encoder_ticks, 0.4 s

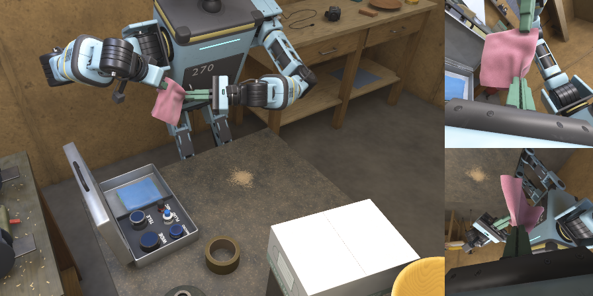R joints 140 68 -92 93 150 -108 104, 381 -320 411, -36 61 -71, -86 -50 1, 2. L joints 90 0 -66 84 -46 50 -29, 363 -232 337, -52 -85 -2, -72 42 56, 2. Torso joints 436. Base. Camera 1237 -621 930, -66 38 -65, 50 86 0
3640,2824,998,3109,3749,824,3231,2,3077,2044,1296,2998,1528,2622,1714,2,436,0,0,2048

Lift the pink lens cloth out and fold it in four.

3625,2840,997,3156,3747,904,3271,3,3194,2090,1267,3038,1487,2625,1806,3,436,0,0,2048
